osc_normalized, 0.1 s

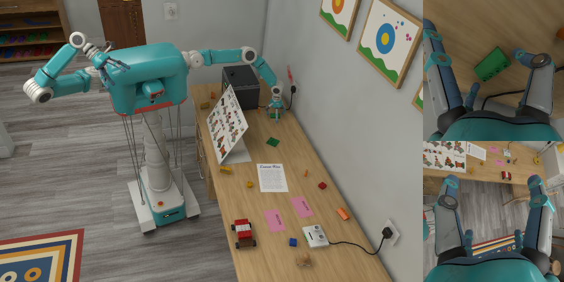R 314 -181 609, 51 55 -67, 62 -77 -16, 126, tips 0 -73 123, 72 0 123, 0 72 123, -72 0 123. L 160 792 25, -4 10 -99, -41 -91 -8, 81, tips 0 47 123, 95 0 110, 0 -47 123, -93 0 111. Base. Camera 1690 -312 1412, -69 29 -67, 38 92 1

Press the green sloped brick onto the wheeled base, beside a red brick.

[0.000, 0.000, 0.000, 0.000, 0.000, 0.000, -1.00, 0.000, 0.000, 0.000, 0.000, 0.000, 0.000, 0.000, 0.000, 0.000, 0.000, 0.000, 0.000, 0.001, 0.000, -0.010, 0.000, 0.000, 0.000, -0.29, 0.000, 0.000, 0.000, 0.000, 0.000, 0.000, 0.000, 0.000, 0.000, 0.000, 0.000, 0.000, 0.000, 0.000, 0.000]
